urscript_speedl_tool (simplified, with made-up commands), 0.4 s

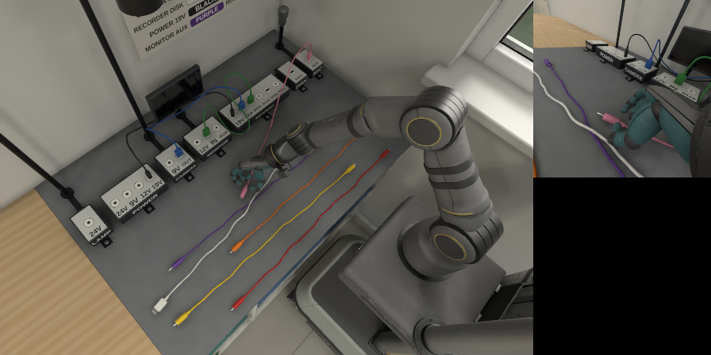R -20 840 380, -19 85 -50, -93 0 37, 12, tips 14 22 91, 14 57 92, 5 36 62. Base. Camera 1655, 4 90 44, 100 -5 0

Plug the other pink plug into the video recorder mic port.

speedl(in_tool([-0.008, 0.000, 0.020, 0.00, 0.00, 0.00]), a=5)
rq_move(216)
set_thumb([0.000, 0.000, 0.000])
set_index([0.000, 0.000, 0.000])
set_middle([0.000, 0.000, 0.000])
set_base([0.000, 0.000, 0.000])
